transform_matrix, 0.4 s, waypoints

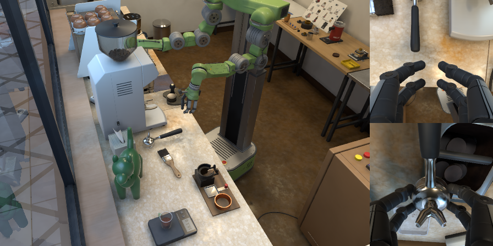R 598 -459 62, 15 -3 -99, 19 98 0, 54, tips 19 -36 146, 18 35 146, -18 34 146, -18 -35 146. L 594 150 147, 24 -9 -97, -34 -94 0, 21, tips 18 19 146, 18 -18 147, -18 -18 147, -18 18 147. Base. Camera 1581 1239 1321, -50 -56 -66, -76 65 2
right matrix: -0.971 0.187 0.150 0.598 0.185 0.982 -0.030 -0.459 -0.153 -0.001 -0.988 0.062; gripper: 0.054; thumb: 0.019 -0.036 0.146; index: 0.018 0.035 0.146; middle: -0.018 0.034 0.146; ring: -0.018 -0.035 0.146
left matrix: 0.907 -0.342 0.244 0.594 -0.329 -0.940 -0.093 0.150 0.261 0.004 -0.965 0.147; gripper: 0.021; thumb: 0.018 0.019 0.146; index: 0.018 -0.018 0.147; middle: -0.018 -0.018 0.147; ring: -0.018 0.018 0.147
base: 0.000 0.000 0.000

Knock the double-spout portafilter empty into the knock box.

right matrix: -0.957 0.188 0.221 0.577 0.180 0.982 -0.056 -0.407 -0.227 -0.014 -0.974 0.114; gripper: 0.040; thumb: 0.019 -0.003 0.135; index: 0.018 -0.010 0.128; middle: -0.018 -0.011 0.128; ring: -0.018 0.010 0.128
left matrix: 0.907 -0.342 0.245 0.593 -0.329 -0.940 -0.094 0.151 0.262 0.005 -0.965 0.147; thumb: 0.018 0.019 0.147; index: 0.018 -0.019 0.146; middle: -0.018 -0.019 0.146; ring: -0.018 0.019 0.146
